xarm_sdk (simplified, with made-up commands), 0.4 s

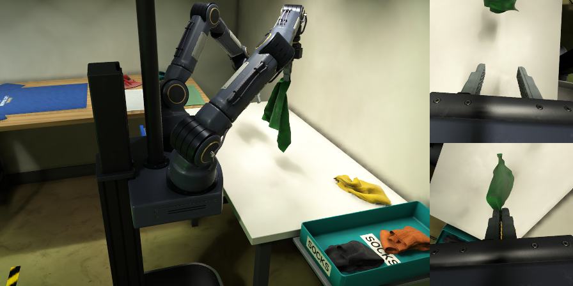R 491 127 1170, 0 -1 -100, 77 64 0, 2. L 444 339 1008, 5 -65 -76, -99 -11 2, 51. Base. Camera -147 -1109 1568, 25 86 -44, 96 -28 1
right.set_servo_cartesian([490.8, 127.0, 1170.3, -179.9, 0.3, 129.8])
right.set_gripper_position(17)
left.set_servo_cartesian([443.7, 338.5, 1008.2, 178.5, -40.7, -83.0])
left.set_gripper_position(397)
base.move(0.0, 0.0, 0.0)

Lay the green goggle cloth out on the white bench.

right.set_gripper_position(32)
left.set_servo_cartesian([444.1, 323.7, 996.9, 178.5, -55.1, -84.4])
left.set_gripper_position(428)
base.move(0.0, -0.2, 0.0)
